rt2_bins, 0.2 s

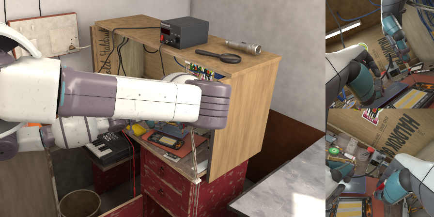R 799 1 863, 7 5 -100, 99 -8 7, 0, tips 21 44 153, 25 70 155, 9 56 79. L 793 99 830, 71 -25 -65, -66 5 -75, 0, tips 24 -45 133, 27 -72 135, 9 -54 93. Base. Camera -74 -853 1592, 58 66 -47, 76 -65 3

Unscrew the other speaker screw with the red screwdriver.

0 127 127 127 128 127 47 255 128 128 128 128 128 128 128 128 128 128 128 128 128 128 128 255 128 128 128 128 128 128 128 128 128 128 128 128
